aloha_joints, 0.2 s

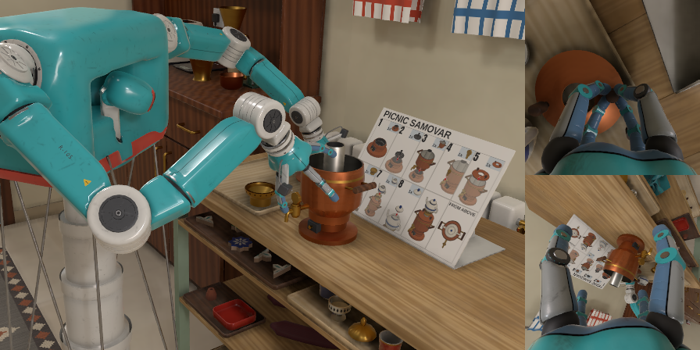R joints 49 17 -32 98 -129 80 95, 509 8 248, 31 60 -74, -82 56 11, 126, tips 0 -73 123, 72 0 123, 0 72 123, -72 0 123. L joints 29 79 -59 87 -119 42 10, 444 580 42, 35 17 -92, 90 -34 28, 12, tips 0 12 123, 12 0 123, 0 -13 122, -13 0 123. Torso joints 482. Base. Camera 734 -1048 675, -27 89 -36, 95 30 4
[0.514, 1.383, -1.037, 1.515, -2.075, 0.739, 0.177, 0.09, 0.000, 0.012, 0.123, 0.012, 0.000, 0.123, 0.000, -0.013, 0.122, -0.013, 0.000, 0.123, 0.849, 0.305, -0.555, 1.714, -2.244, 1.392, 1.658, 1.00, 0.000, -0.073, 0.123, 0.072, 0.000, 0.123, 0.000, 0.072, 0.123, -0.072, 0.000, 0.123, 0.482, 0.000, 0.000, 0.000]

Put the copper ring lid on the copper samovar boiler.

[0.535, 1.389, -1.029, 1.529, -2.066, 0.765, 0.177, 0.00, 0.000, -0.010, 0.108, -0.016, 0.000, 0.101, 0.000, 0.017, 0.101, 0.017, 0.000, 0.101, 0.849, 0.305, -0.555, 1.715, -2.244, 1.392, 1.658, 1.00, 0.000, -0.073, 0.123, 0.072, 0.000, 0.123, 0.000, 0.072, 0.123, -0.072, 0.000, 0.123, 0.482, 0.000, 0.000, 0.000]
